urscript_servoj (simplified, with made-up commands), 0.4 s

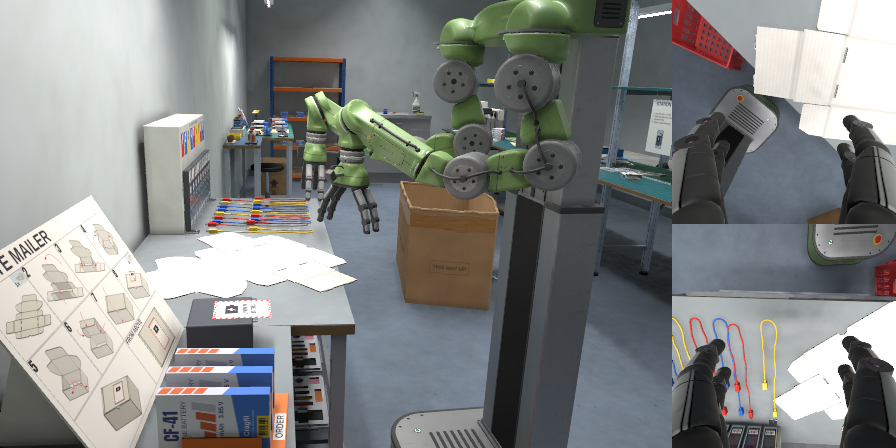R joints 27 -21 83 57 115 154 -2, 447 -382 141, 7 -3 -100, 1 100 -3, 126, tips 18 -74 147, 18 74 147, -18 74 147, -18 -74 147. L joints -39 -23 87 53 113 154 -76, 396 -46 131, 4 2 -100, 65 -76 2, 126, tips 18 74 147, 18 -74 147, -18 -74 147, -18 74 147. Torso joints 690. Base. Camera 641 1258 478, -16 -95 -26, -99 16 3
right: servoj([0.4674, -0.3589, 1.4481, 0.9983, 2.0024, 2.6943, -0.0304])
right: rq_move(0)
right: set_thumb([0.018, -0.074, 0.147])
right: set_index([0.018, 0.074, 0.147])
right: set_middle([-0.018, 0.074, 0.147])
right: set_ring([-0.018, -0.074, 0.147])
left: servoj([-0.6819, -0.4003, 1.5108, 0.9219, 1.9638, 2.6829, -1.3336])
left: rq_move(0)
left: set_thumb([0.018, 0.074, 0.147])
left: set_index([0.018, -0.074, 0.147])
left: set_middle([-0.018, -0.074, 0.147])
left: set_ring([-0.018, 0.074, 0.147])
set_torso([0.690])
set_base([0.000, 0.000, 0.0000])

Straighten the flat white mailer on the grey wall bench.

right: servoj([0.3701, -0.1109, 1.2688, 0.9270, 2.1401, 2.5115, 0.2208])
left: servoj([-0.6575, -0.3939, 1.4627, 0.9956, 1.8907, 2.7328, -0.8674])
set_torso([0.693])
